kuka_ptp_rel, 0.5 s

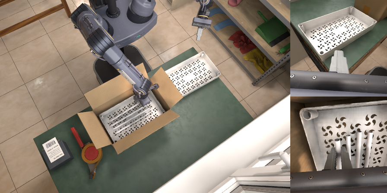R joints -6 61 -1 85 -35 43 123, 530 -139 837, -1 -7 -100, 100 1 -1, 10. L joints 113 91 92 111 118 -55 -62, 378 381 908, 62 -58 -53, -68 -73 0, 0. Torso joints 579. Base. Camera 894 -369 2074, -29 21 -94, 53 85 3

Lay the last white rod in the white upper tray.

R: PTP_REL {A1 0.22, A2 2.67, A3 -0.98, A4 -0.75, A5 -0.41, A6 -2.33, A7 0.40}
R: GRIP(24.8)
